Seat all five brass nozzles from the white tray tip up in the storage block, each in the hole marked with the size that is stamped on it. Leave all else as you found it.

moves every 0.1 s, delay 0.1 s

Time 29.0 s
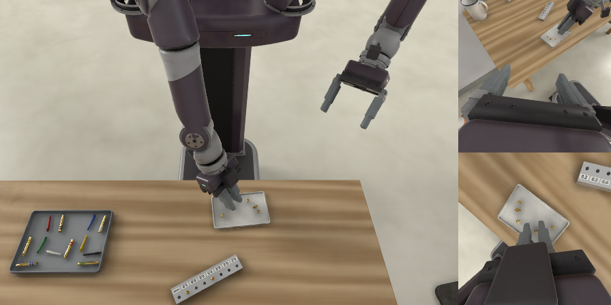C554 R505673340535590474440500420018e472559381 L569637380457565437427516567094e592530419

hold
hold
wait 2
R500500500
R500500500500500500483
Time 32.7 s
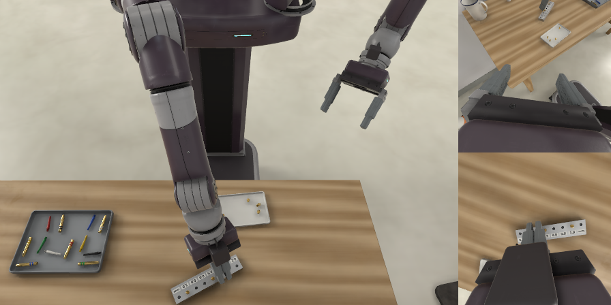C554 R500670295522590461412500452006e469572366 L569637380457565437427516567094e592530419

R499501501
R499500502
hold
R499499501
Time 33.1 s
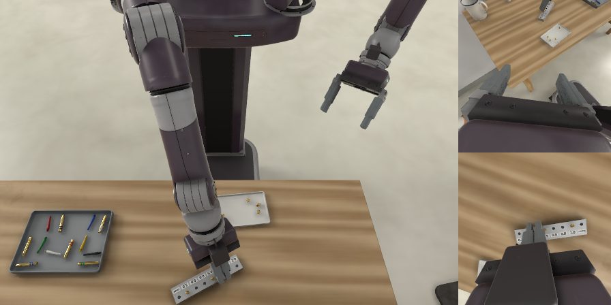C554 R500671296522590461412500452006e469572366 L569637380457565437427516567094e592530419

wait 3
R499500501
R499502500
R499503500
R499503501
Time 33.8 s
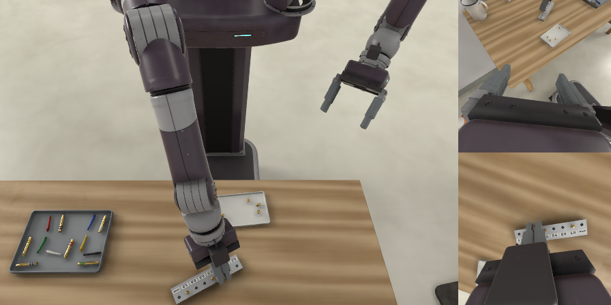C554 R500672295522590461412500452006e469574366 L569637380457565437427516567094e592530419

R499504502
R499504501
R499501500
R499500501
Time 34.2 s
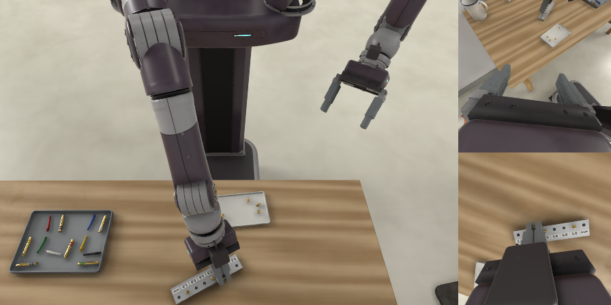C554 R500673295522590461412500452006e469575366 L569637380457565437427516567094e592530419

hold
hold
R499500501500500500510
R499500501500500500503
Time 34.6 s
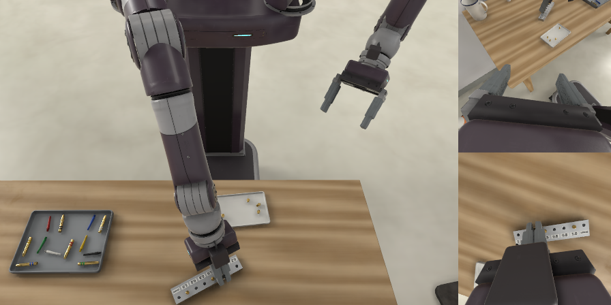C554 R500673295522590461412500452016e469575366 L569637380457565437427516567094e592530419

hold
hold
hold
hold
R499494501
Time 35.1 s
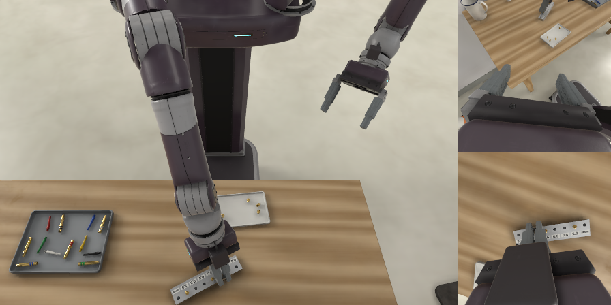C554 R500673295521590461412500452008e469575366 L569637380457565437427516567094e592530419

R500489503
R506486512500496500500
R513486523500492500500
R520488533500490500500
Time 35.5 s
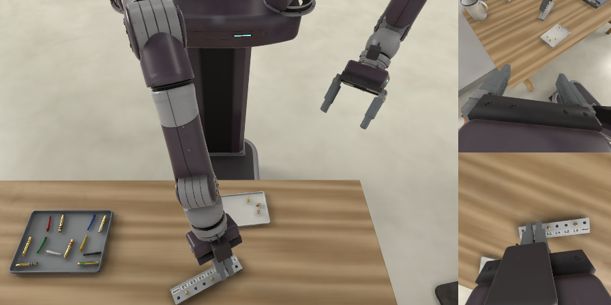C554 R503668300524590462415500447008e471567367 L569637380457565437427516567094e592530419

R525491541500490500509
R525494543500490499500
R524498543501491500500
R523501544501490500500
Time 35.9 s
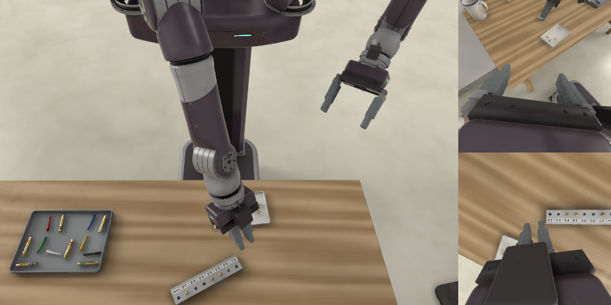C554 R514666317528590466423500436017e479558372 L569637380457565437427516567094e592530419

R522503543500490499500
R518505535500490499500
R513507526500490500500
R508508516
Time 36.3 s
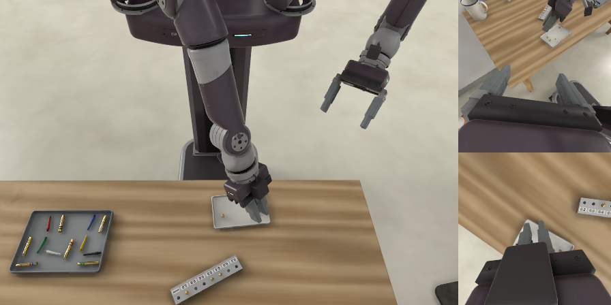C554 R522668332533589470434500425017e482559381 L569637380457565437427516567094e592530419

R503506508
R500504504
hold
R499500502
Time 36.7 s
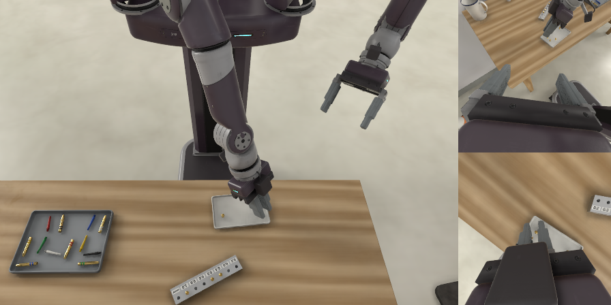C554 R523671334534590471435500424017e482561382 L569637380457565437427516567094e591530419

R500499501500499500500
hold
R499499501
hold
hold
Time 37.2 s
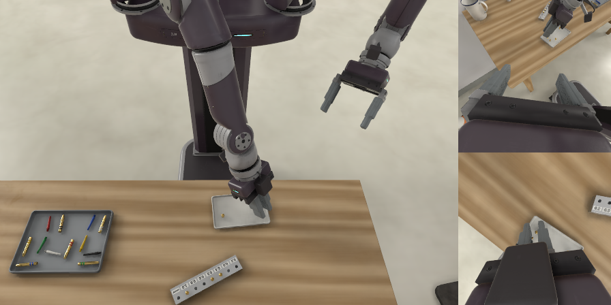C554 R524671334534590471435500424017e482561382 L569637380457565437427516567094e591530419

R498503502
R498507502
R498507502
R499504501
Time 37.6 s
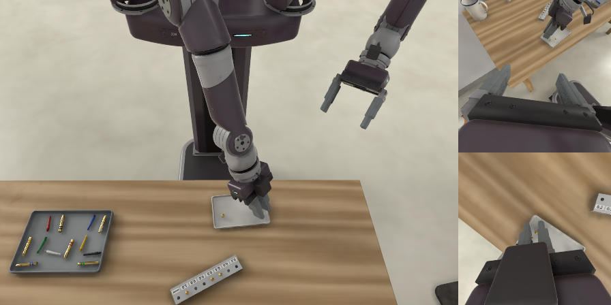C554 R523673334534590471436500424017e482564382 L569637380457565437427516567094e591530419

hold
hold
hold
R499499501500500499483
hold
